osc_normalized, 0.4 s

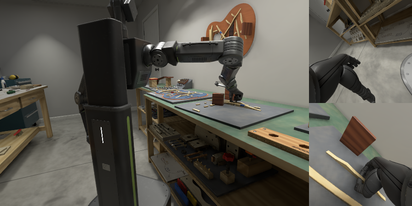R 442 -557 790, -1 0 -100, 79 -61 -1, 0, tips 15 30 90, 16 47 92, 5 36 56, -8 34 50, -18 33 45. L 128 288 436, 6 5 -100, -98 -21 -7, 81, tips 13 10 103, 18 -89 104, 3 -90 105, -11 -90 102, -24 -88 86. Base. Camera -663 -513 1035, 88 42 -22, 42 -91 -5

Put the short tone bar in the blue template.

[0.002, 0.001, 0.206, 0.000, 0.000, 0.000, 1.00, 0.000, 0.000, 0.000, 0.000, 0.000, 0.000, 0.000, 0.007, -0.009, 0.000, 0.006, -0.007, -0.001, 0.007, -0.004, 0.000, -0.002, 0.001, 0.000, 0.000, 0.000, -1.00, 0.000, 0.000, 0.000, 0.000, 0.000, 0.000, 0.000, 0.000, 0.000, 0.000, 0.000, 0.000, 0.000, 0.000, 0.000, 0.000, 0.000, 0.000]
